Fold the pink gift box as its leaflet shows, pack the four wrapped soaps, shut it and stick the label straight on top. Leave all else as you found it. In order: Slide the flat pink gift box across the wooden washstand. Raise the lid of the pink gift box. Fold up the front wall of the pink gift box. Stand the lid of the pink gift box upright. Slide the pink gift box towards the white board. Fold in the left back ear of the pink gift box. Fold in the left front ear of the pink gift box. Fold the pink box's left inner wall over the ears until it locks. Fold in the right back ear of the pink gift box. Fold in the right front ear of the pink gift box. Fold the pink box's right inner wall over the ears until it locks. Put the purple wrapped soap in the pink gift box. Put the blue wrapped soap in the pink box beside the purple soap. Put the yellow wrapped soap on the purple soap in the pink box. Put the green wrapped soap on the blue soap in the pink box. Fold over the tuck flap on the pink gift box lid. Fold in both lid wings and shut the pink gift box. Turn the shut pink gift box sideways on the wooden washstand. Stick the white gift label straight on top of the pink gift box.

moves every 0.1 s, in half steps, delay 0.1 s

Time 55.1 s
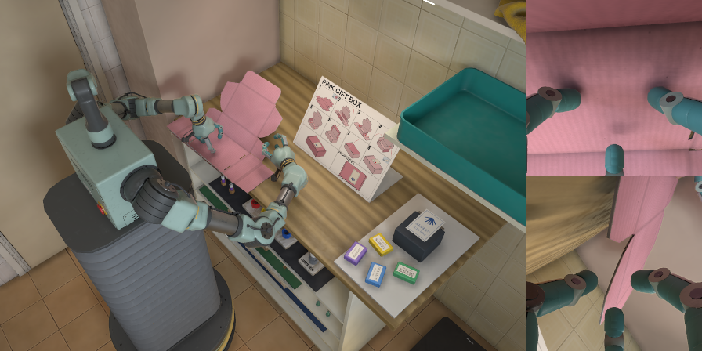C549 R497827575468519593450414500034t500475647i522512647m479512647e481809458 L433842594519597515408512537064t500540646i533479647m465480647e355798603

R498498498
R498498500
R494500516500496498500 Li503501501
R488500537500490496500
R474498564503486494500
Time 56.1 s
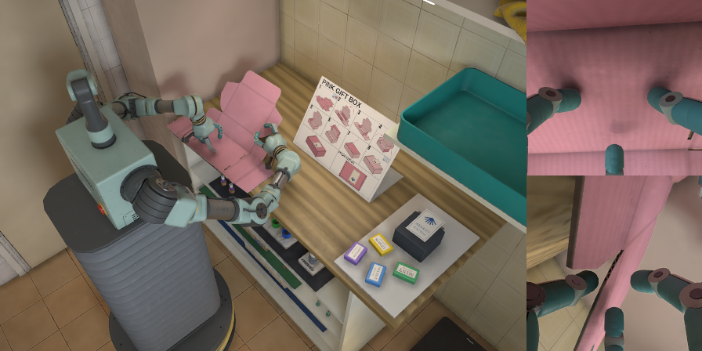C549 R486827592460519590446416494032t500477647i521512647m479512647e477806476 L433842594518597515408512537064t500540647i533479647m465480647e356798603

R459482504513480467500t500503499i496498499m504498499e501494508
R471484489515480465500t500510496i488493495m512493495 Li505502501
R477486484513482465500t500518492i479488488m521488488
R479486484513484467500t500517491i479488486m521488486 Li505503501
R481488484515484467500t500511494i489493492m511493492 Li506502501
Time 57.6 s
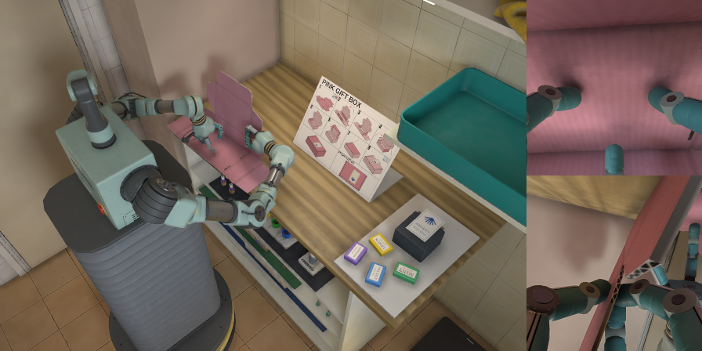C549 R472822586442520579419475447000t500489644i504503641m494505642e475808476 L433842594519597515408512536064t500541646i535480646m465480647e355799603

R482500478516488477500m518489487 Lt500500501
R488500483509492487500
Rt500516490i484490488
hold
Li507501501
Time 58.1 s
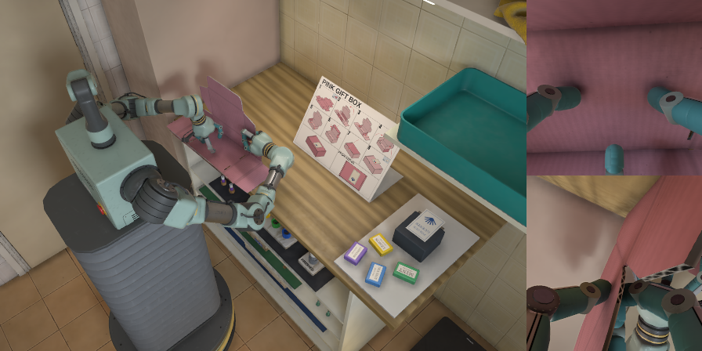C549 R469821583439520577421491439000t500489644i504503641m494504642e474810474 L433842594519597515408512536064t500540646i535480646m465480647e355799603

Lt500501501
Rt500517490
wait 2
L498508498
L498504498
R507500489 L505502488i506501502e507512491
R516500477 L514502477
R528500460498502500500e519496468 L526504460i504500501
R535500447 L533504447
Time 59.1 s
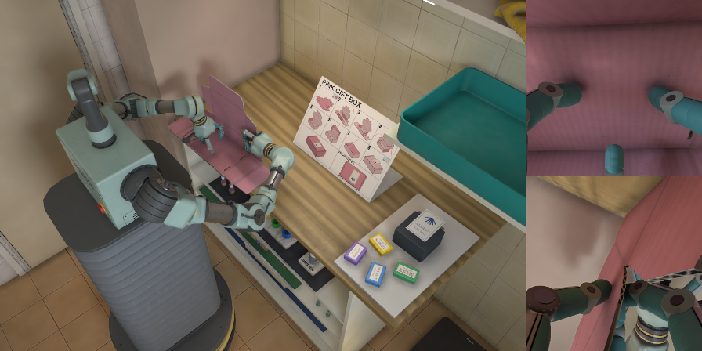C549 R470821582439520577421491439000t500490644i504503641m494504642e474810473 L434842593519597515408512537065t500541647i537483647m465480647e356799602

R540500440 L540504440502502500500
R542500438500502500500 L542504438
R542500438m519489486 L542504440i504496501
R542500440 L542504440t500499499i504495501
R540498440 L542504440i504494501e555518467
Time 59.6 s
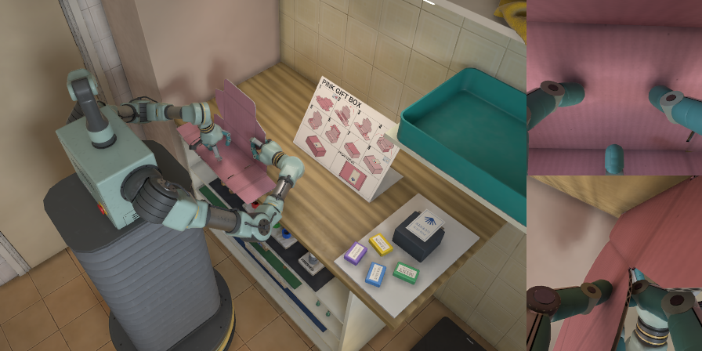C549 R478822570440520577420491440000t500490644i504504641m494504642e479810464 L442842582519597515408512538065t500541647i536484646m465480647e367801599

R540498440 L540504440500502500500i504493502
R540498440500502500500 L542502440t500499500i504492502
R540498440 L540502440i504491502
R540498442 L542502440
R540498442 L540502440i505493502
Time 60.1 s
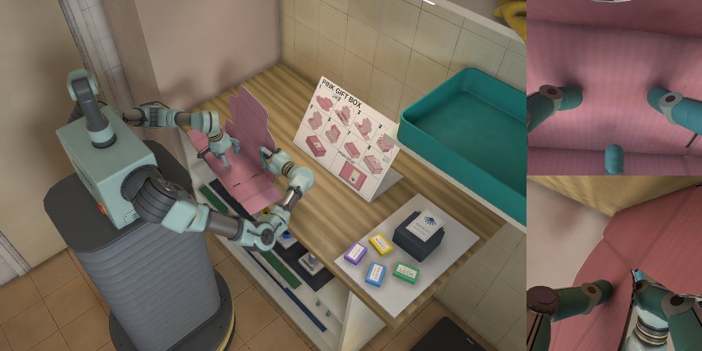C549 R487822558441520578420491441000t500490644i504504641m494504642e482809454 L451842570519597515409512539063t500540647i534480647m465480647e379803593

R538498441500500500500 L542502440500502498500t500501500i506494501
R538498441 L540502440e552512457
R538496441500502500500e517484465 L540502442i507495501e551512455
R540496442 L540502442i506497501e551508453
R538496443 L540502442i505498501e551504453
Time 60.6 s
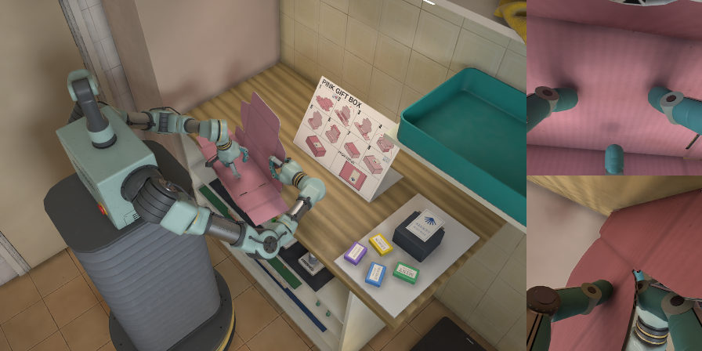C549 R496822546442520579419491442000t500490644i504504641m493504642e484808446 L460842558519597515409512540066t500541646i535477647m465480647e390804586

R538496443e506492484 L540504442
R538496443e503496486 L540504442502502500500i505498501
R538498443e501496490 L538504441i505499501
R533498449e503494492 L535504447
R528498456e500494496 L528504454
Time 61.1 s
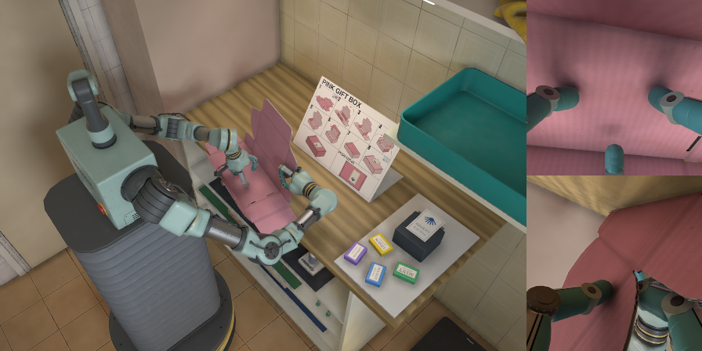C549 R505822534442520579419491443000t500490644i504504641m493503642e486806441 L469842547519597515409512541065t500541646i535479647m465480647e401804577

R517498471 L519502470500500500500i505498501
hold
R498498498498500498500 Lt500499500
hold
hold
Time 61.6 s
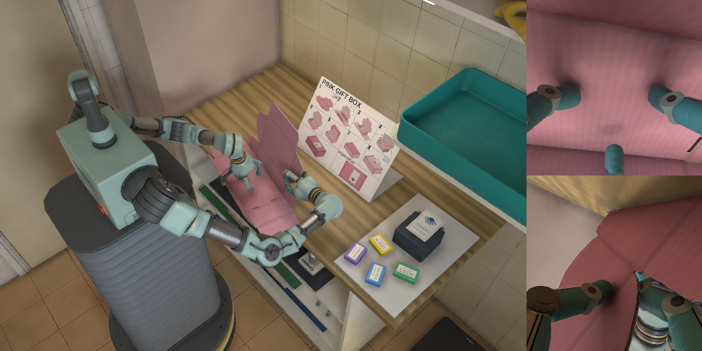C549 R508822529442521579419491443000t500490644i503505641m493503642e486805439 L473842542519597514409512541065t500541646i535480646m465480647e405803572

R496496500500500500500
hold
L498506500
R498498502 L498508500
R496498504 L496508500500496500500i504497502
R493498507 L496508502500494500500t500499501
R491498511 L496508502500488500500
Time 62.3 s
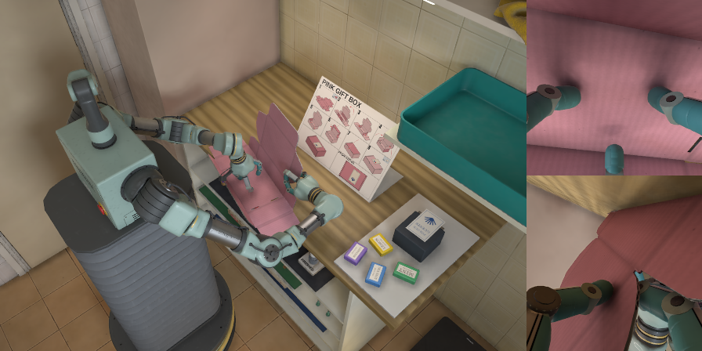C549 R508822529443521579418491443000t500490644i503505641m493503642e486805439 L473842542519597514409512540065t500540646i535480646m465480647e405803572

R487496515 L496508502502484500500i504496502
R486496517 L494510499502480500500
R484496519 L494508499502480500500t500501500
R484498519 L494508499500480500500t500502500
R482498520 L494508499500480500500t500503500i507496501
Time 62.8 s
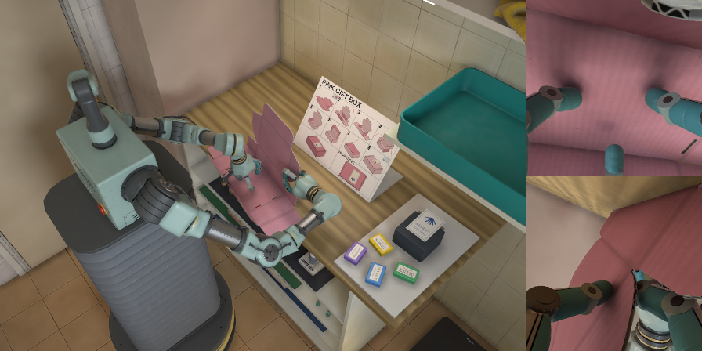C549 R507822531443521579418491443000t500490644i504504641m493504642e486806440 L472842542518597516406512531062t500538647i533480647m465480647e406803572

R482498516 L494508499500482500500
R484500517 L494508499502484500500
Lt500502500i508494501
hold
R491500507 Li508493502
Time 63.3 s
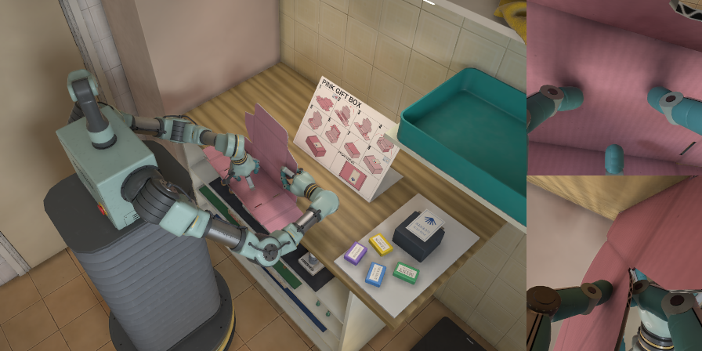C549 R505822533443521579418491443000t500490644i504504641m494504642e485807441 L472842543515597519403512520063t500540646i534482646m465480647e407802572

L496508500500498498500t500502501
Li509492502
hold
L496508500500498500500
R489500509 L496508500500496500500
R487500511 L496508500500492500500
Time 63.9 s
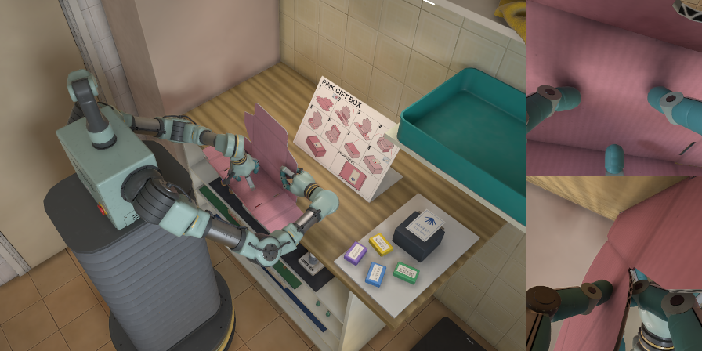C549 R505822533443521579418491443000t500490644i504504641m494504642e485807441 L472842543516597519403512519065t500540646i535479646m465480647e407802572

R485500515 L496508500500488500500
R482500518 L494506499500484500500
R482500518 L494506499500484500500
R482500516 L496506498500486498500
L496506498500490498500t500499500
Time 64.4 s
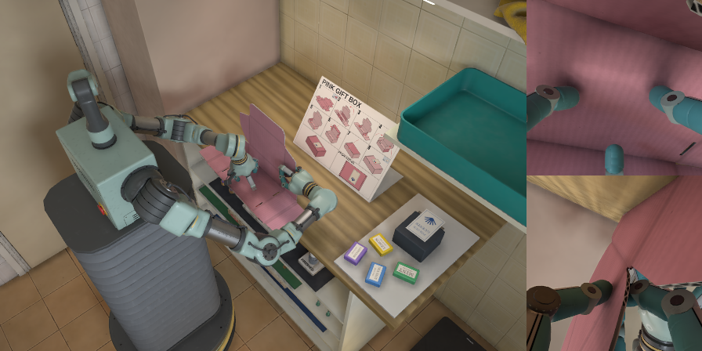C549 R504822535443521579418491443000t500490644i504504641m494504642e484807442 L471842543514597519401512511066t500542647i536479647m465480647e408801572

Li507496501
R489502507 Li500501500m502501499
Lt500494499i493505499m507504499
Lt500490498i488508497m511506497
Lm509505498
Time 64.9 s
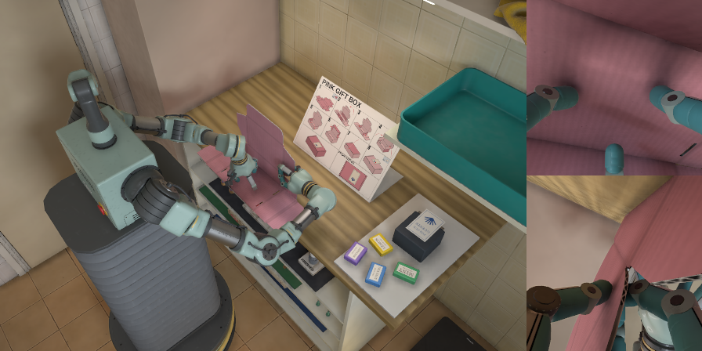C549 R503822536442520579418491443000t500490644i504504641m494504642e484808442 L471842543513597520401512508064t500541647i535479647m467481646e408801571

R492504503 Lt500495499i496503499m502501499
R494510501 Lt500506502i508495502m491494502
R494514501 Lt500508502
Lt500509503
R494514499 Lt500509502i506497501
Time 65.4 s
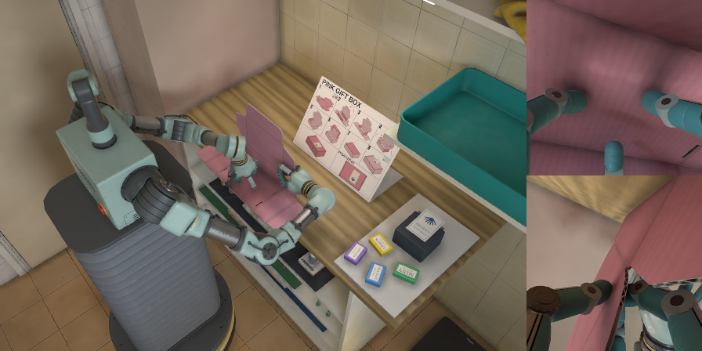C549 R503822536442520579418492443000t500490644i504504641m494504643e484808443 L471843543513597520401512507056t500536645i531482646m468481646e408801571

R498498502500500500500 L498498500t500509502
Lt500510501i505498501
Lt500510501
R496498500 L496500502
hold
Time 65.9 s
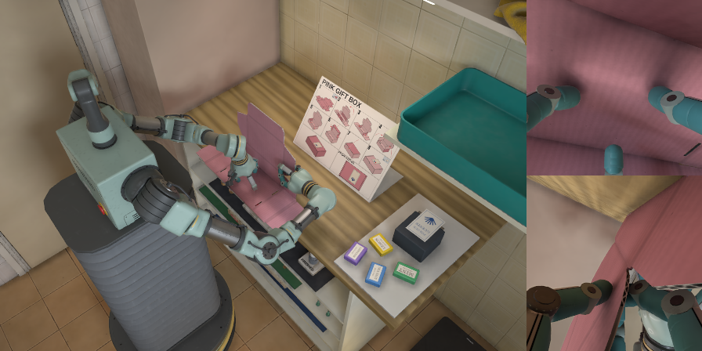C549 R503822537442519579419492443000t500490644i504504642m494504643e484808443 L472842543513597520401512507066t500542647i536480647m466480646e409800571

Lt500504501
R494506497498500500500i484489487 L490498503i501499500
R490514497496500500500 L485496505t500502501
R490518495 L485490507i499500500
L489484507t500499500i498501500m501501500
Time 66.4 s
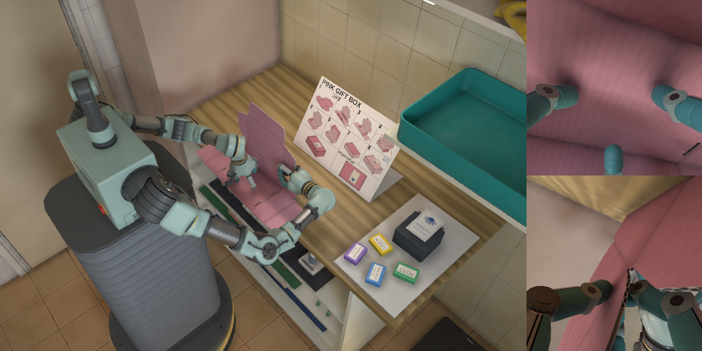C549 R503822537442519579418492443000t500490644i504504641m493504643e484808443 L471842543513597520401512507069t500544647i537479647m466480646e408800572

R490516497 L488478517500514500500t500494499i496502500m504503500
L483478535500528500500i495502500
L475480552500542500500t500494500i495502500
L468480563500546500500t500498500i498501500e443512547
L457480576500540500500t500491498i490506497m510506498e433510554
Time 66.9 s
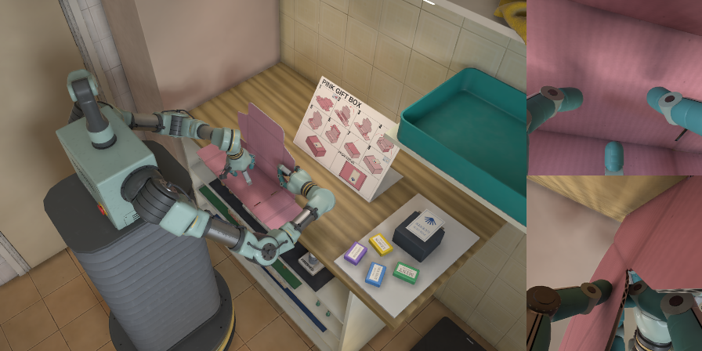C549 R503822536442519579418492443000t500490644i503504641m493504643e484808443 L468839548516597518403512520059t500539647i532481647m469482646e404799578

L441480589500528500500t500497499i497502499m502501500e422504563
L428482602t500499500i501500500m498499500e411496572
L420484605500506500500m495497501e403494571
L427486593500510496500e402502555
L441488575503520490500e404516535
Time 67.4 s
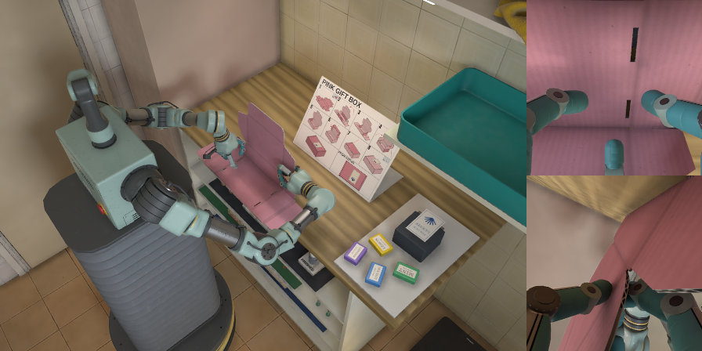C549 R503822536443519579418492443000t500490644i503504641m493504643e484808443 L456835566519597515409512538053t500535646i530483646m471483646e387800591

L455492554503532486500e410528516
L466492543506540482500
L468494537506544480500
L471494535506546480500
L471496535504544480500
